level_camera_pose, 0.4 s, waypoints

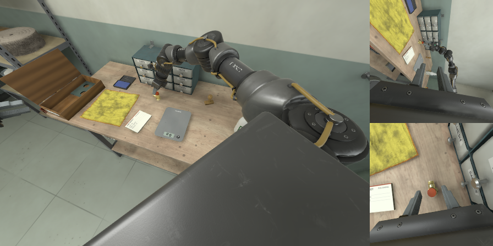R -185 579 655, -39 91 16, 38 0 92, 50. L -599 361 317, 75 27 61, 33 -94 1, 30. Base. Camera 1558, 0 83 56, 100 0 0
R454645414461591516538500592050 L350590329575527561533406501030 B500500500

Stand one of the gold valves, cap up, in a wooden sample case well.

R453656413461591516538500592042
